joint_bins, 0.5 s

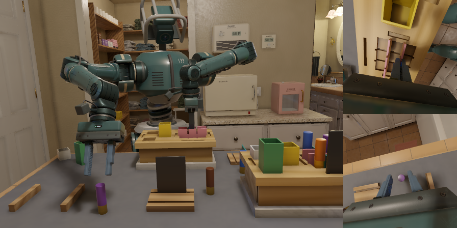R joints 98 42 -113 64 -100 56 52, 670 -388 122, 46 -19 -87, -40 -92 -1, 41. L joints 103 9 -106 93 -78 76 -32, 418 -23 130, 0 1 -100, -92 39 0, 3. Torso joints 438. Base. Camera 1280 -406 365, -93 32 -18, 34 94 -4

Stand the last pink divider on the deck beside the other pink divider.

128 128 128 128 128 128 128 95 127 129 128 128 127 127 128 37 128 128 128 128
